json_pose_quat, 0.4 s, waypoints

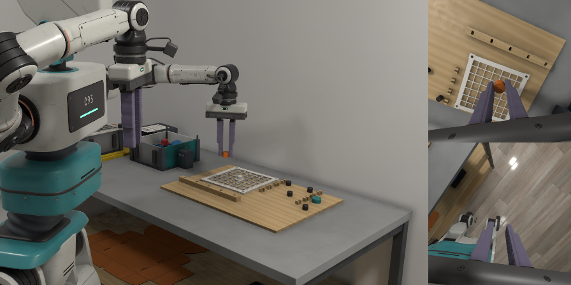R 330 -174 1189, 0 0 -100, 0 -100 0, 26. L 397 490 973, 1 -1 -100, -100 0 -1, 23. Base. Camera 761 -1284 1521, -21 94 -27, 97 23 2
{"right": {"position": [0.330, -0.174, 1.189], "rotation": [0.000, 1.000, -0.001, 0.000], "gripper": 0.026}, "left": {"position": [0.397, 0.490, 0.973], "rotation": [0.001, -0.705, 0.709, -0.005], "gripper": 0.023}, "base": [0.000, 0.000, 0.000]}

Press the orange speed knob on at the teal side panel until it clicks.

{"left": {"position": [0.291, 0.587, 0.984], "rotation": [-0.001, -0.829, 0.559, -0.002], "gripper": 0.000}}
